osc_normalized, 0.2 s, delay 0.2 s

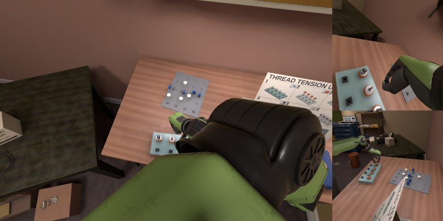R 271 -240 112, 1 1 -100, 98 -18 0, 4, tips 15 34 124, 16 61 125, 7 45 62, -10 43 56. Base. Head -40 62. Camera 99 -42 785, 36 -30 -88, -64 -77 0

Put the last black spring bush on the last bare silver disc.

[-0.013, 0.026, -0.020, 0.000, 0.000, 0.000, 1.00, 0.000, 0.000, 0.000, 0.000, 0.000, 0.000, 0.000, 0.000, 0.000, 0.000, 0.000, 0.000, 0.000, 0.000, 0.000, 0.000, 0.000]
